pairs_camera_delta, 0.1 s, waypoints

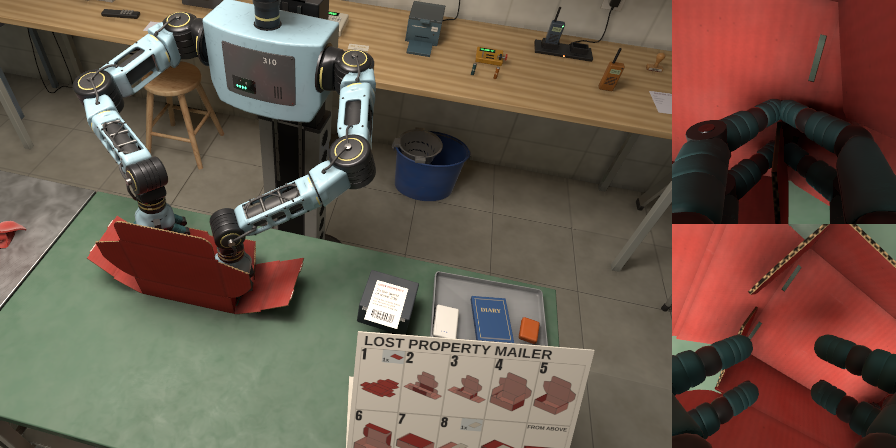R -424 54 1235, -11 71 69, 91 -21 36, 37, tips 19 -27 111, 19 26 111, -19 27 111, -19 -26 111. L -245 154 1254, -6 65 76, 100 7 3, 0, tips 19 3 130, 19 -7 131, -19 -7 131, -19 5 128. Base. Camera 1882, 5 -67 -74

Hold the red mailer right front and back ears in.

R: position x=-24 y=-2 z=+2 rotation rx=-2.0 ry=+13.9 rz=+16.0 grip=-5 thumb thumb_x=+0 thumb_y=+3 thumb_z=-1 index index_x=+0 index_y=-3 index_z=-2 middle middle_x=+0 middle_y=-4 middle_z=-2 ring ring_x=+0 ring_y=+3 ring_z=-2 | L: position x=+0 y=+2 z=+3 rotation rx=+0.3 ry=+0.7 rz=+0.2 thumb thumb_x=+0 thumb_y=-23 thumb_z=-16 index index_x=+0 index_y=+35 index_z=-26 middle middle_x=+0 middle_y=+35 middle_z=-26 ring ring_x=+0 ring_y=-30 ring_z=-21 | base forward=+0 left=+0 turn_left=+0.0
